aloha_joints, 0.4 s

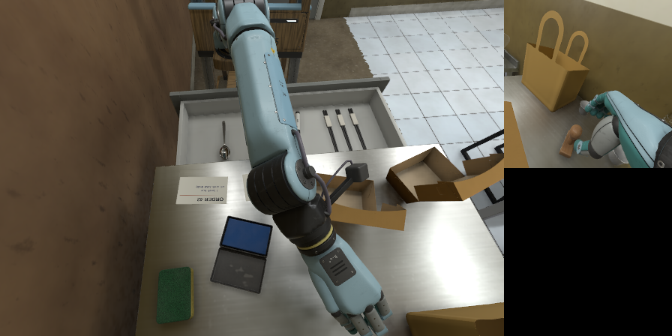R joints -11 55 0 42 -134 -37 140, 1113 215 260, 18 38 -91, 84 43 34, 58, tips 15 10 124, 21 83 126, 4 83 125, -12 84 122, -27 83 111. Torso joints 474. Camera 1126 43 702, -48 -2 -88, -3 100 -1
[-0.184, 0.963, -0.002, 0.735, -2.346, -0.646, 2.449, 0.60, 0.015, 0.010, 0.124, 0.021, 0.083, 0.126, 0.004, 0.083, 0.125, -0.012, 0.084, 0.122, -0.027, 0.083, 0.111, 0.474]

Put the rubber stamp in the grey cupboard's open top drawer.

[-0.188, 1.006, 0.014, 0.747, -2.317, -0.598, 2.400, 0.46, 0.015, 0.018, 0.124, 0.021, 0.075, 0.126, 0.004, 0.076, 0.125, -0.012, 0.076, 0.122, -0.028, 0.082, 0.110, 0.474]
